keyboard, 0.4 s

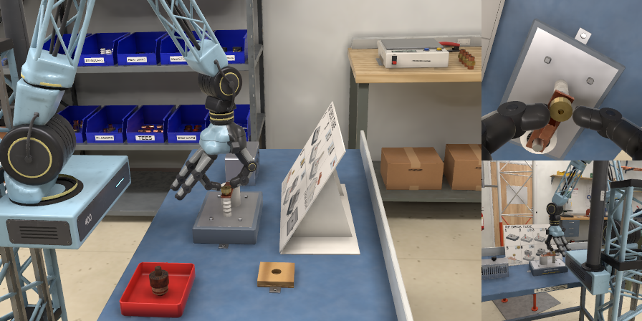R -63 596 1362, 0 100 -1, -95 0 -30, 22, tips 0 -24 158, 30 125 157, 0 22 160, -30 124 157. Camera 1520, -1 36 93, 100 4 0

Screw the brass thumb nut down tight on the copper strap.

> a1 s1 x2 middle 0 -3 0
